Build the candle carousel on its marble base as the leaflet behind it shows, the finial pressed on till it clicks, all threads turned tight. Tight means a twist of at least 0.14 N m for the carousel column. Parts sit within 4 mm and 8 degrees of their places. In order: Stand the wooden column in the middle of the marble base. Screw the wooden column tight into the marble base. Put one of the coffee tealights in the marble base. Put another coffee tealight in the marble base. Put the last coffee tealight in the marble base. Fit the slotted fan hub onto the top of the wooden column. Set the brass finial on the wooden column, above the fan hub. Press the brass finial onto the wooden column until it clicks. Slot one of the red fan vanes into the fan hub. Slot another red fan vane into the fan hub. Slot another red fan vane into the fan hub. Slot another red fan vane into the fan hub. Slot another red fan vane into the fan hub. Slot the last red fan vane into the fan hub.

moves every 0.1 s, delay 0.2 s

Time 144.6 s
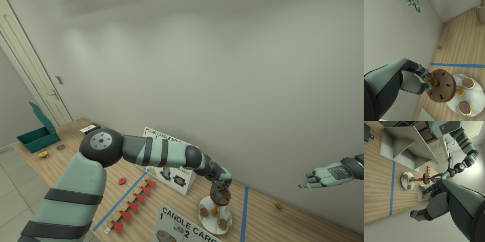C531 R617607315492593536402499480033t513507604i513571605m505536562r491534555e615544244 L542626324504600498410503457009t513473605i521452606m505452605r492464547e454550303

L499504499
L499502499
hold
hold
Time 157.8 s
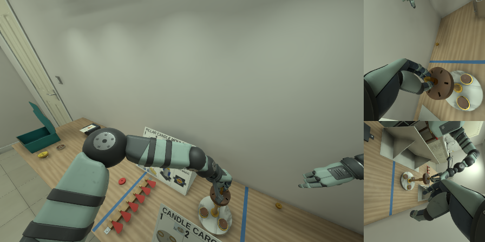C531 R617607315492593536402499480033t513507604i513571605m505536562r491534555e615544244 L541627323498600499410498457011t513473604i520449606m505449605r491464547e456549302

Lt500501500m500499500
Lt500502500i500498500m500498500
Lt500505500i499495499m500495499r500501501
Li499494499m500495499r500501504
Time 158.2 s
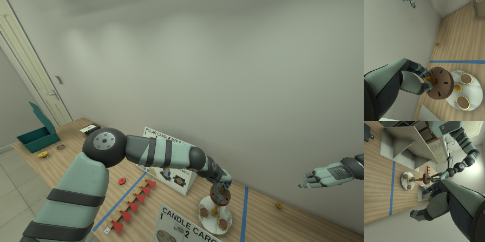C531 R617607315492593536402499480033t513507604i513571605m505536562r491534555e615544244 L541627323498600499410498457014t513474604i520447606m505447606r491464547e456549302

Li500496499r501502505
Li500499500m500499500r501502505
L499498499500500499500r500501504
L498495499i500501500r500500503
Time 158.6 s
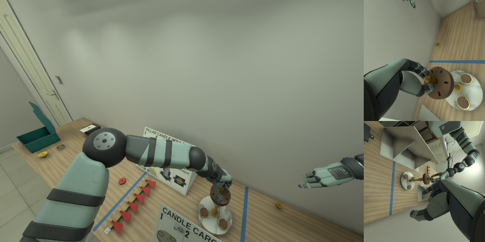C531 R617607315492593536402499480033t513507604i513571605m505536562r491534555e615544244 L541627323498600499410498457023t513478604i520442605m505443605r492466552e456549302

L498495500500500498500r500500502
L498496500r500500502
L499497499r500500501
hold
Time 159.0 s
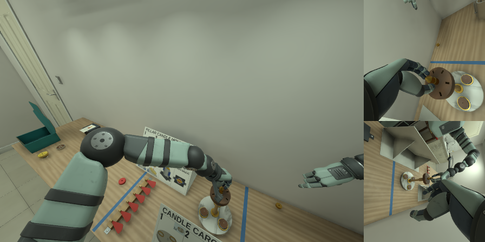C531 R617607315492593536402499480033t513507604i513571605m505536562r491534555e615544244 L541625324500600499410500457023t513478604i520443605m505443605r492466555e455549302

hold
hold
hold
hold
Lt500497500i500503500m500503500
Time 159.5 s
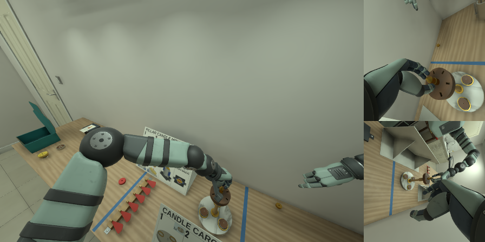C531 R617607315492593536402499480033t513507604i513571605m505536562r491534555e615544244 L541625324500600499410500457022t513478604i520443605m505443605r492466555e455549302

Lt500496500i500504500m500504500
Li500504500
Lt500497500i500504500m500504500
Lt500497500i500504500m500504500
Li500504500m500504500
Lt499497500i500499500m500504500
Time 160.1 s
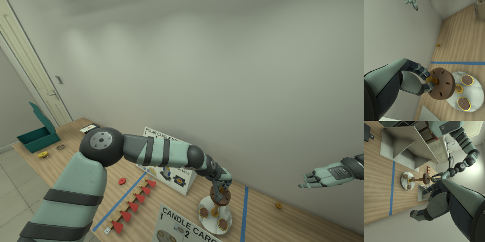C531 R617607315492593536402499480033t513507604i513571605m505536562r491534555e615544244 L541625324500600499410500457014t513474604i520447605m505448605r492466555e455549302

L498500499t499497501i500499500m500504501
Lt500497500m500499500
Lt500499499i500502499m500501499
Lt501491496i499507498m500505497r500500499
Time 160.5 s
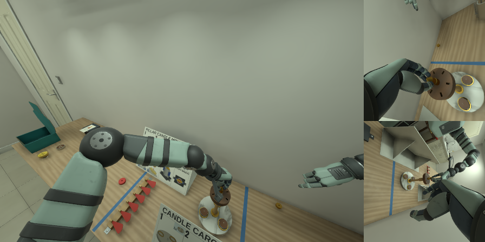C531 R617607315492593536402499480033t513507604i513571605m505536562r491534555e615544244 L541625324500600499410500457010t513472604i520447605m505451606r492466555e455549302

Lt502485494i499510497m500509496r500500497
hold
Lt501487495
Lt501485494m499509495r500500498
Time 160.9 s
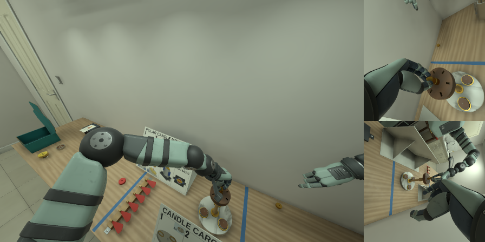C531 R617607315492593536402499480033t513507604i513571605m505536562r491534555e615544244 L541625324500600499410500457006t513469603i520449605m505451605r492466554e455549302

Lt501486495m499509496r500500498
Lm500509495r500500498
Lt502487495m500508496r500500498
L499501499t502485494i498509497m500509496r500500498
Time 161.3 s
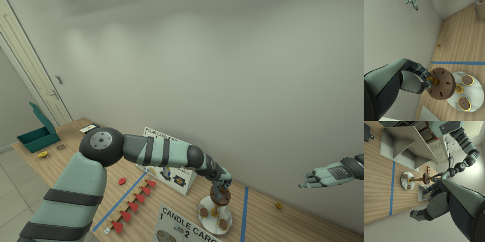C531 R617607315492593536402499480033t513507604i513571605m505536562r491534555e615544244 L541625324500600499410500457005t513469603i520449605m504452605r492466551e455549302

Lt502483493i497511496m500510495r500499498
Lt502481492r500499498
hold
Li498513495m499511494r500499499
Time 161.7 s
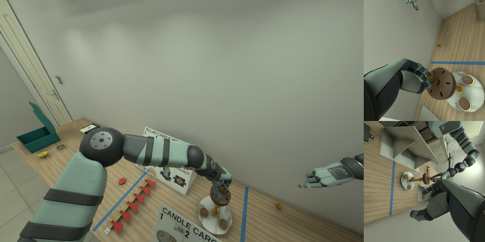C531 R617607315492593536402499480033t513507604i513571605m505536562r491534555e615544244 L541625324500600500410500457005t513468603i520449605m505453605r492466549e455549302

L499502497t502480491r500499499
L499503497
hold
L498504497
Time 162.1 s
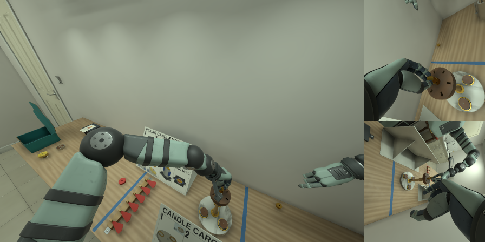C531 R617607315492593536402499480033t513507604i513571605m505536562r491534555e615544244 L541625324500600500410500457004t513468603i521449605m506453605r492465547e455549302

hold
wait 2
L499505497
L499506497
L498507497
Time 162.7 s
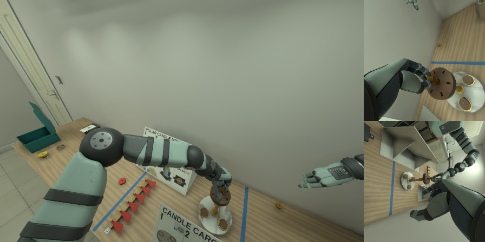C531 R617607315492593536402499480033t513507604i513571605m505536562r491534555e615544244 L541625324501600500410501457004t513468603i521449605m506453605r492464547e455549302

L498508497
hold
hold
L498509497t504481492r500499500
hold
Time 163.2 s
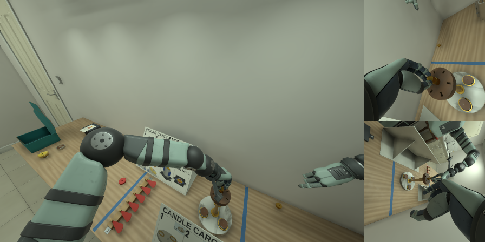C531 R617607315492593536402499480033t513507604i513571605m505536562r491534555e615544245 L542625325501600500410501457004t513468603i521449605m506453604r492464547e455549302

L499511497
L499514497t502480491i497512496m499509495
L498515497
L498515497
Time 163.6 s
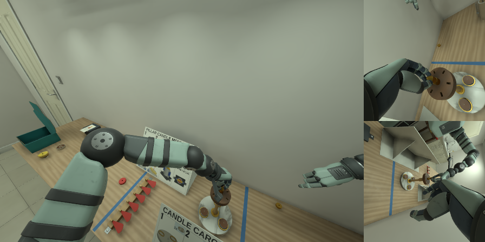C531 R617607315492593536402499480033t513507604i513571605m505536562r491534555e616544245 L542626325501600500410502457004t513468603i521449605m505454604r492463547e456549303

hold
hold
L498507497t501490496i498506498m500504498
L498501497t500499500i500500501m500499500
L499499497t500501500i500499500
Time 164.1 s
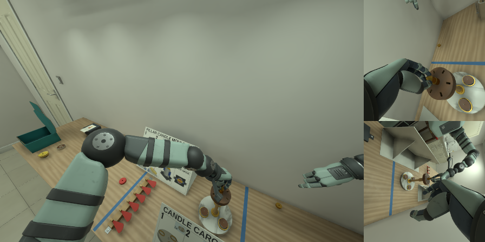C531 R617607315492593536402499480033t513507604i513571605m505536562r491534555e616544246 L542626325502600500410502457003t512468603i522449605m505454604r492463547e456550303

L499498497t500501500
Lt500501500i500500499m500499500
Lt500501500i500499500m500498500
Lt500505500i500496500m500494500
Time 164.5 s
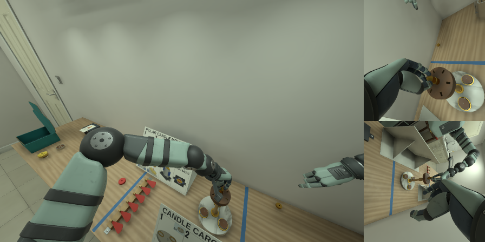C531 R617607315492593536402499480033t513507604i513571605m505536562r491534555e615543244 L541625324500600499410500457007t512470603i522447606m505453604r492463547e455548301

Lt500508501i499494500m501489501r500501504
Li498495499m501488501
Lt501505501i498499500m501493501r500501504
Lm500499500r500501504
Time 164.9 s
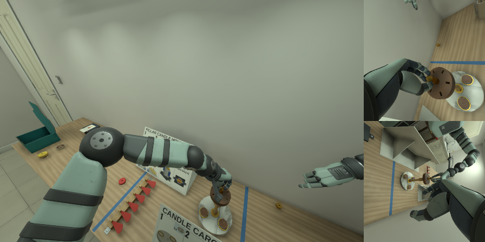C531 R617607315492593536402499480033t513507604i513571605m505536562r491534555e615544244 L541625324500600499410500457015t512473603i522443605m505448604r492464548e455548302

Lr500501504
Li500501500
L500503499500500501500r500501502
L500505498
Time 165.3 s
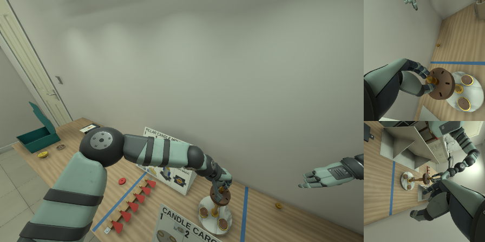C531 R617607315492593536402499480033t513507604i513571605m505536562r491534555e615544244 L541625324500600499410500457023t513478604i520442605m505442605r492465553e455548302

L500504497500500501500
hold
L499500499
hold
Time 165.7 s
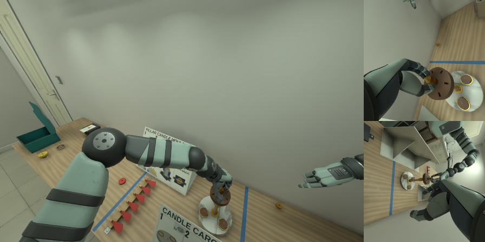C531 R617607315492593536402499480033t513507604i513571605m505536562r491534555e615544244 L541627323499600499410498457023t513478604i520442605m505443605r492466555e456549302

hold
Lt500499500i500502500m500501500
Lt500496500i500505500m500504500
Li500505500
Lt500496500i500505500m500504500
Lt500496500i500506500m500504500
